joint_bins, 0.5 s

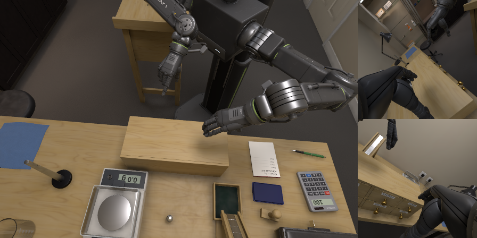R joints 123 9 -101 112 65 -69 94, 455 117 1096, 22 9 -97, 91 33 24, 59, tips 13 -10 103, 13 85 105, 5 37 62, -9 34 55, -18 33 50. L joints -37 100 60 100 118 -77 -24, 455 365 1135, 1 0 -100, -71 71 -1, 81, tips 12 11 103, 18 -89 104, 3 -90 105, -11 -90 102, -24 -88 86. Torso joints 688. Camera 738 478 1646, -34 -37 -86, -76 65 2

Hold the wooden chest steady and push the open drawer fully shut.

done
